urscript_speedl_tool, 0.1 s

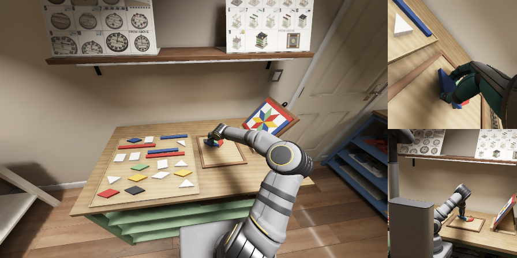R 110 600 581, 0 100 0, -12 0 99, 35, tips 13 15 105, 20 63 105, 5 63 105. Base. Camera 645, 0 64 77, 100 0 0

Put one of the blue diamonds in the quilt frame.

speedl(in_tool([0.000, -0.001, 0.017, 0.01, -0.05, 0.00]), a=5)
rq_move(191)
set_thumb([0.000, 0.000, 0.000])
set_index([0.000, 0.000, 0.000])
set_middle([0.000, 0.000, 0.000])
set_base([0.000, 0.000, 0.00])
